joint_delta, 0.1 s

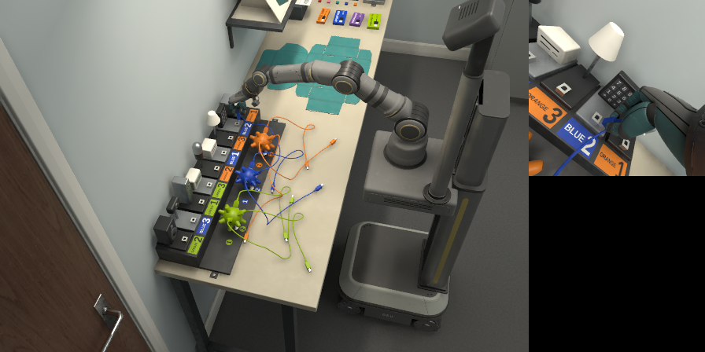R joints 0 50 -10 61 22 34 -17, 686 -31 123, 0 5 -100, 100 -1 0, 2, tips 12 29 104, 13 50 106, 6 37 55. Torso joints 573. Base. Camera 105 1312 1491, 23 -60 -77, -96 -27 -7

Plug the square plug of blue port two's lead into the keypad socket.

R515471528537507465447498t502507498i501493498m500500500 B500500500
